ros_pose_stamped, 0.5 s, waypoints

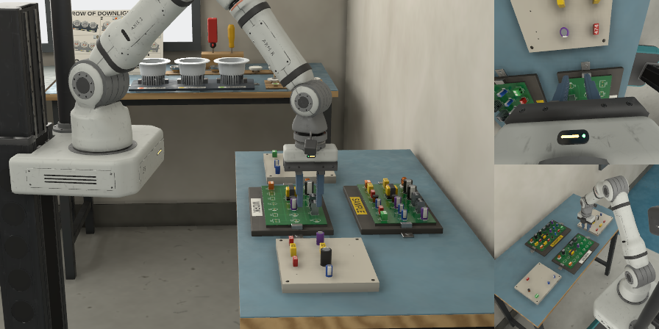R 576 -200 86, 0 0 -100, -99 -16 0, 29. Base. Camera 670 -1866 680, -13 95 -29, 99 13 -1
pose: {position: {x: 0.5759, y: -0.2005, z: 0.0859}, orientation: {x: -0.760, y: 0.650, z: 0.001, w: 0.000}}
gripper: {position: 0.0293}
base: {forward: 0.0000, left: 0.0000, turn_left: 0.000}

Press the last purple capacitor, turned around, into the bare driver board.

pose: {position: {x: 0.6038, y: -0.2783, z: 0.0702}, orientation: {x: -0.760, y: 0.650, z: -0.004, w: 0.000}}
base: {forward: -0.0001, left: 0.0000, turn_left: 0.000}
